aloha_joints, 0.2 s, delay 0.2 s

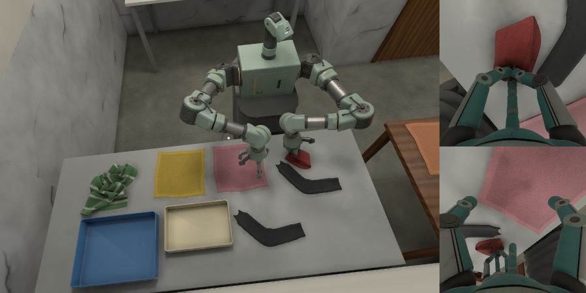R joints 118 28 -115 109 -94 86 43, 453 -114 918, 0 0 -100, -100 -8 0, 129, tips 0 -73 147, 63 36 147, -63 36 147. L joints 100 20 -103 126 -129 114 70, 386 103 850, 13 24 -96, 99 3 14, 2, tips 0 6 147, 8 -5 147, -9 -6 146. Torso joints 260. Base. Camera 956 -269 2029, -48 0 -88, 9 99 -5
[1.741, 0.354, -1.790, 2.202, -2.259, 1.984, 1.223, 0.01, 0.000, 0.006, 0.147, 0.008, -0.005, 0.147, -0.009, -0.006, 0.146, 2.059, 0.483, -2.009, 1.907, -1.648, 1.494, 0.755, 0.91, 0.000, -0.073, 0.147, 0.063, 0.036, 0.147, -0.063, 0.036, 0.147, 0.260, 0.000, 0.000, 0.000]

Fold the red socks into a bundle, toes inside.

[1.729, 0.348, -1.798, 2.206, -2.273, 1.976, 1.231, 0.00, 0.000, -0.006, 0.140, -0.008, 0.005, 0.137, 0.005, 0.003, 0.137, 2.059, 0.483, -2.009, 1.907, -1.648, 1.494, 0.755, 0.91, 0.000, -0.073, 0.147, 0.063, 0.036, 0.147, -0.063, 0.036, 0.147, 0.260, 0.000, 0.000, 0.000]
